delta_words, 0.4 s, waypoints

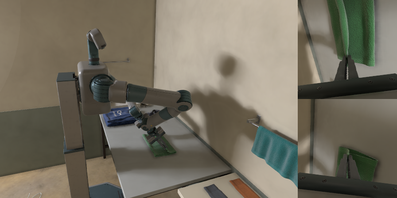R 138 840 1205, 54 82 19, -77 57 -29, 5. L 42 845 1440, 55 81 22, -76 59 -28, 5. Base. Camera 900, 1 36 93, 100 -2 0

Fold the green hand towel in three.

R left 7 down 5 near 3 tipleft 1 close 1 L left 5 down 4 near 2 tipleft 1 close 5
